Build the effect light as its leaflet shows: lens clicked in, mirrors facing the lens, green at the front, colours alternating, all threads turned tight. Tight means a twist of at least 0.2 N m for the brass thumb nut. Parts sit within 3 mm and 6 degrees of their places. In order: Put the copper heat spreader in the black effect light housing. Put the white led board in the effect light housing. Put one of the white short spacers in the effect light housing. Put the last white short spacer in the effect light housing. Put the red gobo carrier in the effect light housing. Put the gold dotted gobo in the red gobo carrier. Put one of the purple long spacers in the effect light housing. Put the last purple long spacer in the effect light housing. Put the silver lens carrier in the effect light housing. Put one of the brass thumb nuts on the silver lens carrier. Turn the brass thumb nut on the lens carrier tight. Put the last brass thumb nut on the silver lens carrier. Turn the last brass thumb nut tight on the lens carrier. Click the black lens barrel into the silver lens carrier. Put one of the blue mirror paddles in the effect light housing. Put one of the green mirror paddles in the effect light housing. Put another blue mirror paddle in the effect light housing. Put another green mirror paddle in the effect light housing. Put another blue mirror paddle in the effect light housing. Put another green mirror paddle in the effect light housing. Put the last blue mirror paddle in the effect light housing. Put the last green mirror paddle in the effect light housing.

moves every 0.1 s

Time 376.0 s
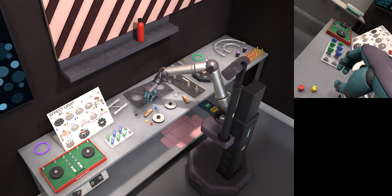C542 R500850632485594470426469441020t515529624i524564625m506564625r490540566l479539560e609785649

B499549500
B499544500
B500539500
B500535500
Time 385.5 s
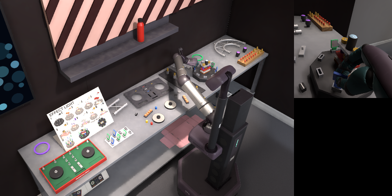C542 R606868775532584544595471485001t515537624i523554625m506553625r490543556l478542551e568829665

R502500500498498498500
R503501500
R503502499
R503503499
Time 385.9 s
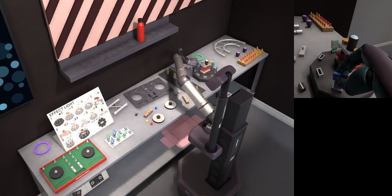C542 R606868775533584543594470488001t515537624i523554625m506553625r490543556l478542551e568830665

R503504499
R503506499
R502507499
R500509499
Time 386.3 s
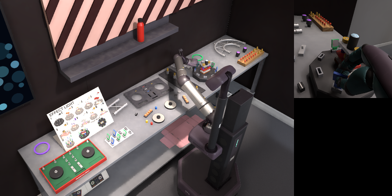C542 R607870775533584543594469488001t515537624i523554625m506553625r490543556l478542551e568830665

R500509499
hold
hold
hold
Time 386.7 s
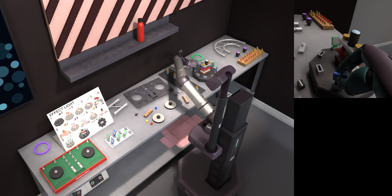C542 R607873775533584543594469488001t515537624i523554625m506553625r490543556l478542551e567831665

hold
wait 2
R500500499t499512496m500494498
hold
hold
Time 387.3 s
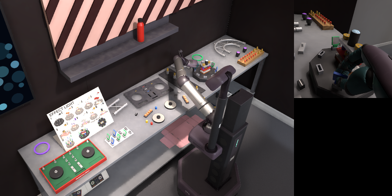C542 R607873775533584543594469488001t514537624i523554625m506554626r490543556l478542551e567831665

Rt500506498i499497499m500497498
R501500499500501500500t501500500i500501500m500500499
Rt500498500i500502500m500502500
R500498499500500500500t500496500i500504500m499504500
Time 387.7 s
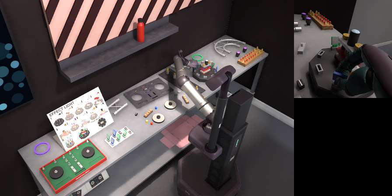C542 R607873774533584543594469487005t515535624i523555625m506555626r490543556l478542551e567831665

R498489499t500492500i500509500m499510500r500499502l500499501
R494478497499498501500m500509500r500499504l501497503
R486469486495492503500t500497500m501506500l500499504
R476468472489484506500r500499506l501499503
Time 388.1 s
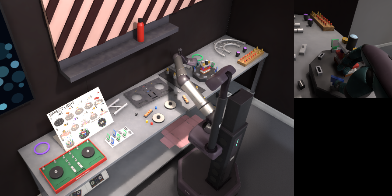C542 R604867773530586542595471492020t515529624i523564625m506564626r490542560l478540554e567828664

R465471456484474508500r500499505l500501504
R458478444481468508500r500499505l501499504
R452484437480463507500r500500502l501499504
R449489433481461505500r500500502
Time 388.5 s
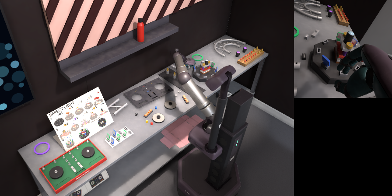C542 R590860756510595531594480529020t515530624i523564625m506565625r490541565l479539559e565807644

R447492431482460503500l500500501
R446494431484459501500
R446495431485459499500
R445496431487459498500
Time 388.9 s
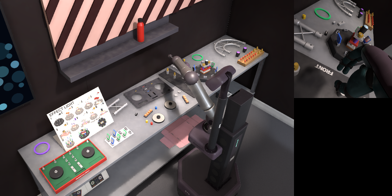C542 R573858734499599516572490569020t515530624i523564625m506565625r490541566l479539559e574790623

R445497430489459497500
R445498430491459497500
R445499430493459497500
R445499430494459497500
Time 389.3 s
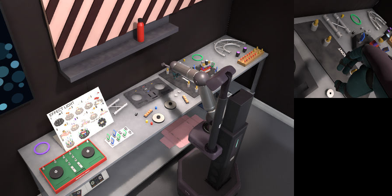C542 R555858712498600505534496594020t515530624i523564625m506565625r490541566l479539559e587780609

R444499430495459498500
R445499429496459498500
R445500429497459498500
R445500429498459499500
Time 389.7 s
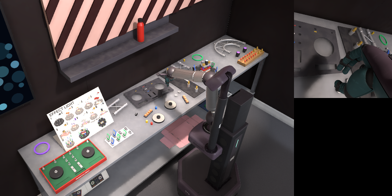C542 R537858689500600501491499600020t515530624i523564625m506565625r490541566l479539559e600776603

R445501429499459500500
R445501429500459500500
R445501429500459501500
R445501429500459502500
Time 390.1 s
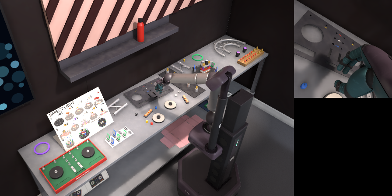C542 R520858667500600501449499586020t515530624i523564625m506565625r490541566l479539559e606775601

R446502429500459502500
R446503429500459503500
R446503429500459504500
R446504430500459505500
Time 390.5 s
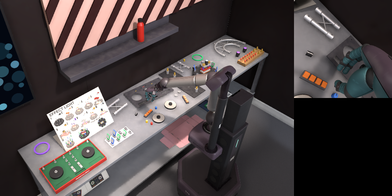C542 R502859645498600501416498555020t515530624i523564625m506565625r490541566l479539559e605775601

R446504430500460505500
R445504431500460506500
R445505430500460506500
R445506431499459507500
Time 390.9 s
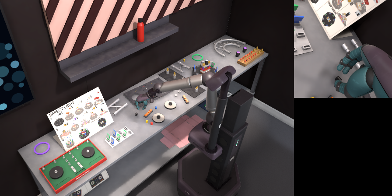C542 R485861623493600499401493514020t515530624i523564625m506565625r490541566l479539559e597777604

R446506431499459508500
R446507432498459509500
R445508432497460509500
R445509433497460510500
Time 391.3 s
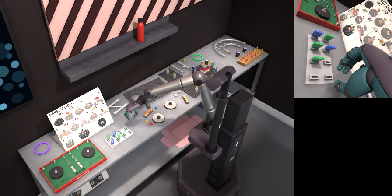C542 R467864601487599494406485470020t515530624i523564625m506565625r490541566l479539559e584782613

R447511435496461510500e440541532
R451514440496464511500
R462518454496473509500
R475520470497482507500
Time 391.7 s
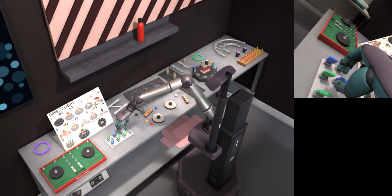C542 R453868582481597485424476439020t515530624i523564625m506565625r490541566l479539559e566794621

R487516484497490504500
hold
hold
hold
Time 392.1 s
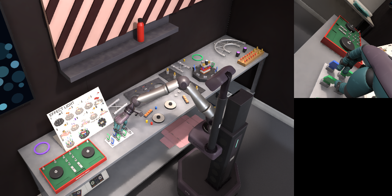C542 R450872579480596482429473435020t515530624i523564625m506565625r490541566l479539559e560800624

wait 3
R501499501
hold
hold
R499510499
R496520497500499500500
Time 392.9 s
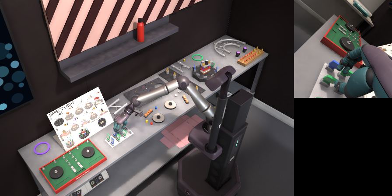C542 R450872580480596482429473435020t515530624i523564625m506565625r490541566l479539559e560800624

R495528495
R494528494
R497520496
hold
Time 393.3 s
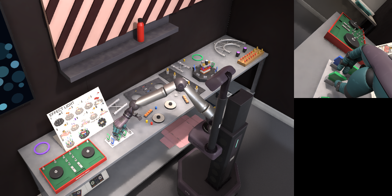C542 R448881578480596481429473435020t515530624i523564625m506565625r490541566l479539559e556805625

R500503499
hold
hold
hold
Rt500504501i500495500m500495500
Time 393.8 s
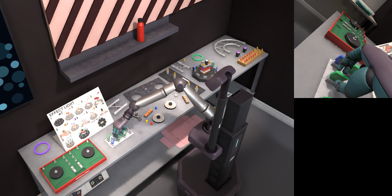C542 R448882578480596481429473435020t515530624i523564625m506565625r490541566l479539559e555806625

hold
Rt500504500i500495500m500494500
Rt500506500i500494500m500494500
Rt500506500i500495500m500494500
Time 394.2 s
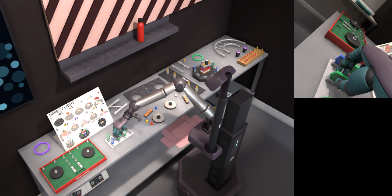C542 R448882578480596481429473435008t515534625i523558626m506558626r490541566l479539559e555806625

Ri500494500m500494500
Rt500501499m500499499
Rt501507497i499497498m500497498r500500499
R501498500t502513495i499495497m499495497r500500497l501500497
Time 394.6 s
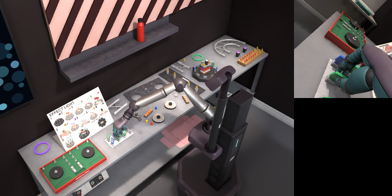C542 R448882578480596481429473435003t515536625i524554626m506555625r490541566l479539559e555806625

R501496500t502516495i499494497m499494497
R501492500t502514495r500500497
R502486500r500500497l501500497
R502477501i498493497r500500497
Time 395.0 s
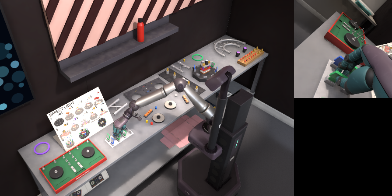C542 R448880578480596481429473435001t515539624i524555625m506555625r490540562l479539556e556805625

R503469503501502500500r500500497
R509460515501506499500t501513496m500493497r500500497l500500498
R517454529502512498500
R527456546502519497500r500501497l500501498
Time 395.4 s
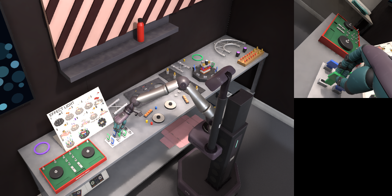C542 R450870582480597483426474438001t515538624i524554625m506555625r491540559l479539553e561799623

R535461559502525497500
R541469567502529496500
R545474571502531496500r499501499l500501499
R547479572502532496500
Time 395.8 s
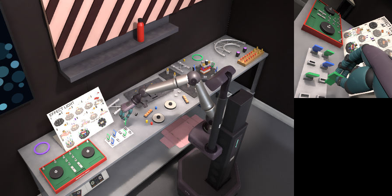C542 R461859601480598491410478461001t515538624i524554625m506555625r490541557l479540552e578786619

R549483572501533496500
R550486572501533497500t500513495r500501499l500501500
R551489572501534497500
R553491571500534497500
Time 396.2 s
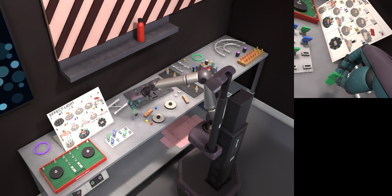C542 R476854624482598499402482495001t515538624i524554625m506555625r490542556l478542551e594778612

R554492571500534497500
R555493570500534497500
R555494570500534498500
R556496569500534498500
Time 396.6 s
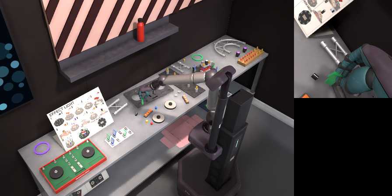C542 R492852646485599504406484531001t515538624i524554625m506555625r490542556l478542551e604775606

R557497569500534499500
R558498568500534499500
R559499567500534499500
R560500566500534499500
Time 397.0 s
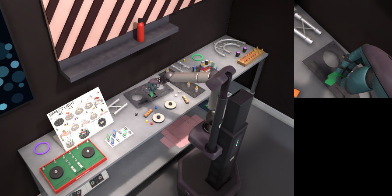C542 R510851668488599508423485563001t515538624i524554625m506555625r490542556l478542551e609774603

R560501566501535499500
R561501565501535499500
R561501565501535499500
R563502564502535500500
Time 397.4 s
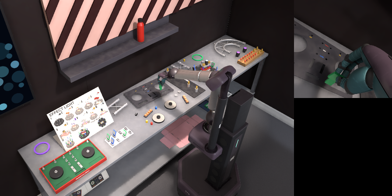C542 R529852688492599512452486586001t515538624i524554625m506555625r490542556l478542551e610774603

R563503563502535500500e482503505
R564504562502535500500e476504507
R564505561502534499500
R566505560503534499500
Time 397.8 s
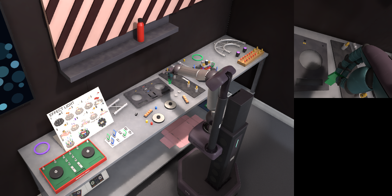C542 R548853708497599515487485598001t515538624i524554625m506555625r490542556l478542551e604775605

R567506559503534499500
R568507558504535499500
R568508557504535499500
R568509555504535498500
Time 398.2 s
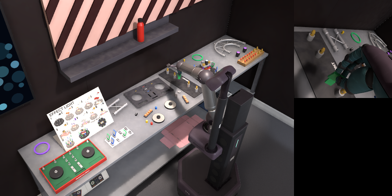C542 R569856726504598518523482596001t515538624i524554625m506555625r490542556l478542551e592779612

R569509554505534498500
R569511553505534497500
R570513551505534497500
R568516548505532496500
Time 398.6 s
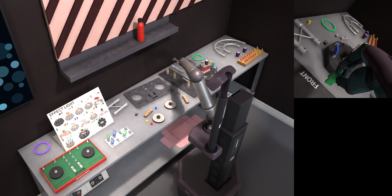C542 R591859744513597519556477580001t515538624i524554625m506555625r490542556l478542551e580787626

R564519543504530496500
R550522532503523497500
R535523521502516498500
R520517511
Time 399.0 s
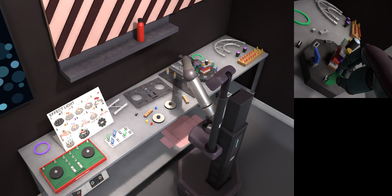C542 R608865755522596517575472561001t514538624i524554625m506555625r490542556l478542551e574798642

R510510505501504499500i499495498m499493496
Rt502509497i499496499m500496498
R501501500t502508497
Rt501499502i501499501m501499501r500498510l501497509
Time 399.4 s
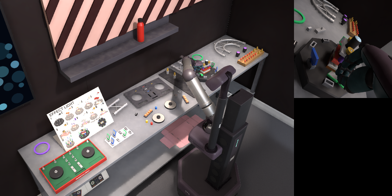C542 R610868757523596517576471558000t515544622i523552624m506552624r490542556l478542551e573801644

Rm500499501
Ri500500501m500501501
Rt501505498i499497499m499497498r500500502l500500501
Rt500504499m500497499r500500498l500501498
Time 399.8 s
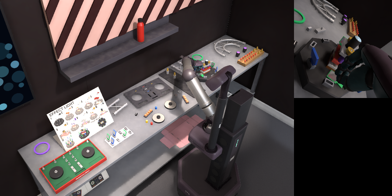C542 R610868756523596517576471558000t515543624i524551625m506552625r490540566l479539559e573801644

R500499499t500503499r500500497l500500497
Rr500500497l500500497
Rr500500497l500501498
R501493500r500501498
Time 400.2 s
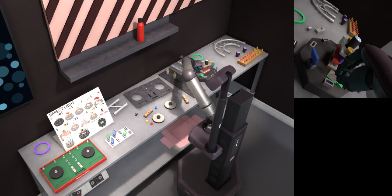C542 R610868756523596517576471558000t515542624i524551625m507551625r490540562l478540556e573801644

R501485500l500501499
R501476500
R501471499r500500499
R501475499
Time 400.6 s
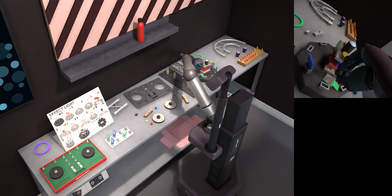C542 R610861756523596517576471558000t515542624i524551625m507551625r490541561l478540555e574799643

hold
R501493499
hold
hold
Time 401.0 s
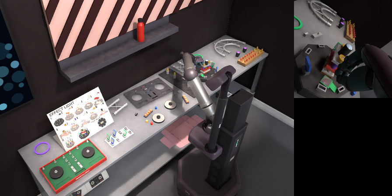C542 R610858756523596517576471558000t515542624i524551625m507551625r490541561l478540555e575798642

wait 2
Rt500501500i500503501m499497498
Rt499486503i501517504m498490489r500500501
Rt500474504i499533504m498486472r500500502l501500501
Rt498454499i493545499m500492457r500499504l501499502
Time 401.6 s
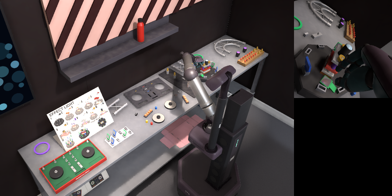C542 R610858756523596517576471558009t514530627i525568629m505541612r490541561l478540555e575798642

Rt501462497i491536495m501501465r500499505l501499503
Rt501475496i493522495r500499503l500499503
Rt501487497r500500502
Ri499506498m500502497
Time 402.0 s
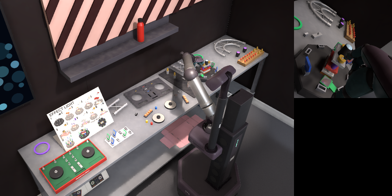C542 R610858756523596517576471558065t515492624i516602625m506542578r490540566l479539559e575798642

Rm500502497
Rt500503501i499498501
R502497499499492500500t500511501i499488501
R503494499496481499500t500511501
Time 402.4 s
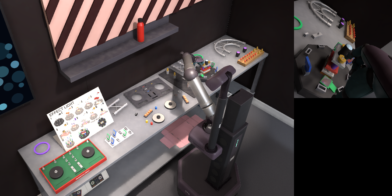C542 R610858756523596517575471559064t515493624i515600625m506544575r490540566l479539559e576797642

R506493499494470498500t500511500i500487496
R507495499493463498500t500509495i500488488
R507498499493459497500t500511489i501487483
R506500499493458496500t501512483i502490487
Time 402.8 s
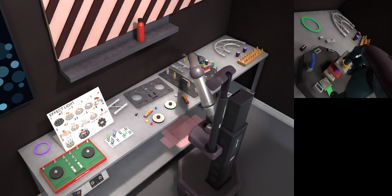C542 R612857756519597517550476583039t515508620i515581614m506544575r490540566l479539559e587789638

R506501498494457495500t501510486i502490493
R506502498495458494500t501512492i501492499
R506502498496459494500t499502500i500498500
R506502499497460494500t500505498i501494498m500500498r500500498l500500499
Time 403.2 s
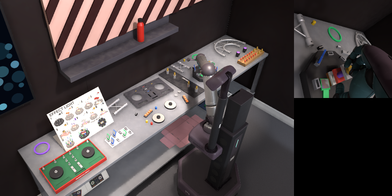C542 R614859756517597518506481598022t516521607i517571608m506544575r490540566l479539559e605783636

R506502499498460494500t500502499i500498500m500500499r499500500l500500501
R506502498498459493500m500500501
R506503498499458493500t501503500m500500501r500500501l500500501
R506504498500457493500t501503499i501496499m500500499r500500499l500500499
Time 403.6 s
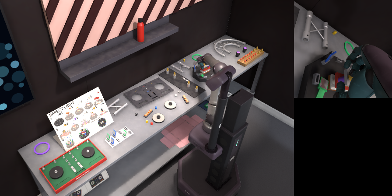C542 R615860756516596522463485592018t517523606i517569608m506544574r490540566l478539560e626783638

R507504498501457493500t500502500i500501500m501500500r501500500l501500500
R508505498502456493500i500501500m500500501
R508505498503456493500m500500501
R508507498504456494500
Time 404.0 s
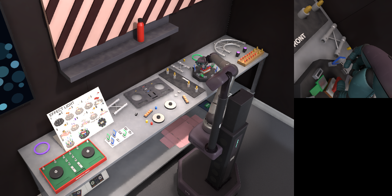C542 R617862756513595530425490565016t517525606i517569608m506544575r491540566l479539560e645789642

R508508497504457494500r499500500
R508509497505457494500
R508510497506457495500
R508511498506457495500
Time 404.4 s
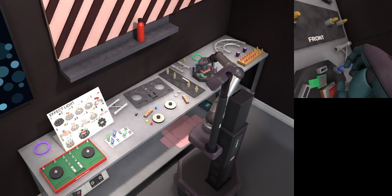C542 R619865756503592538403494523016t517525606i517569608m506544575r490540566l479539560e658799648

R509513498507457496500
R508516498507457497500
R508520498507461498500
R506524498506469498500
